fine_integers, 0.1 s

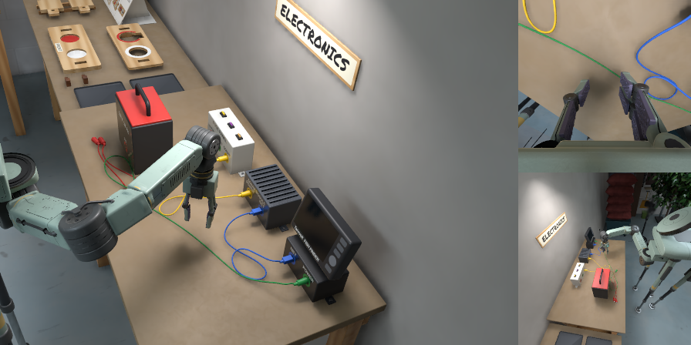R 664 -151 101, -5 -7 -100, 81 -58 0, 50. Base. Camera 281 -1071 1146, 39 64 -66, 89 -44 10
66365,-15144,10074,27528,14162,-1188,5036,0,0,0

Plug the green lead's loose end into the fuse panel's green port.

66379,-15141,10071,27530,14163,-1187,5036,-1148,3756,-2
